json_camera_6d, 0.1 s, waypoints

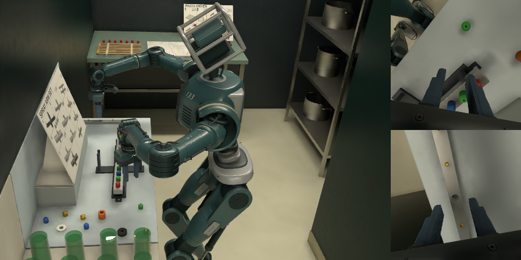R -471 -84 2053, -5 86 50, 13 50 -85, 40. L -239 172 1552, -5 86 51, -80 27 -54, 31. Base. Camera 1043, 6 -86 -50
{"right": {"position": [-0.471, -0.084, 2.053], "rotation": [0.990, -0.026, 0.139, 0.133, 0.503, -0.854], "gripper": 0.040}, "left": {"position": [-0.239, 0.172, 1.552], "rotation": [0.603, 0.432, -0.671, -0.796, 0.268, -0.543], "gripper": 0.031}, "base": [0.000, 0.000, 0.000]}

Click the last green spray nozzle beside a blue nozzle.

{"right": {"position": [-0.471, -0.084, 2.053], "rotation": [0.988, -0.029, 0.153, 0.146, 0.507, -0.850], "gripper": 0.040}, "left": {"position": [-0.210, 0.215, 1.525], "rotation": [0.602, 0.426, -0.675, -0.797, 0.269, -0.541], "gripper": 0.031}, "base": [-0.001, 0.000, 0.000]}
